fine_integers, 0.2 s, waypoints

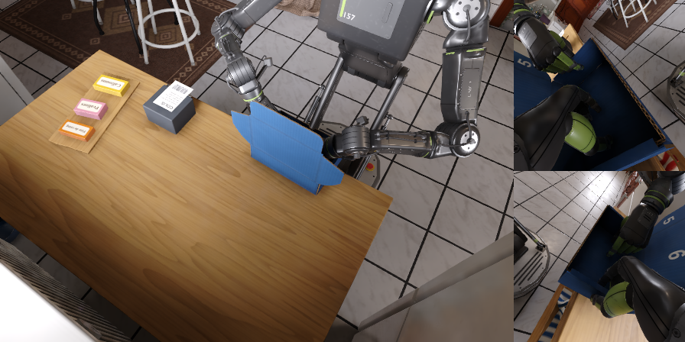R 395 -124 49, -1 -11 -99, 8 99 -11, 0, tips 16 37 123, 17 55 123, 7 45 62, -10 43 56, -22 41 51. L 411 34 18, 9 -1 -100, 4 100 -1, 30, tips 15 -15 124, 15 -77 125, 6 -44 74, -10 -40 66, -22 -39 59. Base. Camera 981 212 918, -44 -28 -85, -54 84 0
39466,-12419,4927,-1327,-31280,1686,0,1579,3686,12295,1687,5468,12288,690,4476,6235,-1031,4299,5617,-2213,4133,5136,41110,3385,1760,551,30478,-123,3049,1502,-1478,12419,1491,-7671,12545,641,-4382,7381,-1032,-4027,6559,-2158,-3893,5935,0,0,0

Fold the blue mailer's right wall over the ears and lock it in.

39512,-12434,5069,-1321,-31277,888,0,1976,6925,10665,2205,2951,10846,687,4476,6223,-1072,4344,5643,-2181,4133,5148,40925,3523,266,493,30573,10,2739,1702,-2088,12383,1489,-8260,12538,642,-4412,7331,-1041,-4099,6483,-2099,-3901,5879,5,7,-4
